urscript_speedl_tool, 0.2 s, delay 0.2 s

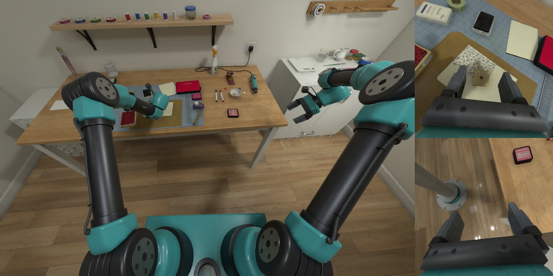R 450 557 566, -71 70 -2, -3 0 100, 88. L -336 657 781, -42 60 68, 85 0 53, 64. Camera 742, 0 81 59, 100 0 0

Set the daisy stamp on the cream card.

speedl(in_tool([0.000, 0.000, 0.000, 0.00, 0.00, 0.00]), a=5) # right
rq_move(17) # right
speedl(in_tool([0.034, 0.000, -0.129, 0.00, 0.00, 0.00]), a=5) # left
rq_move(81) # left
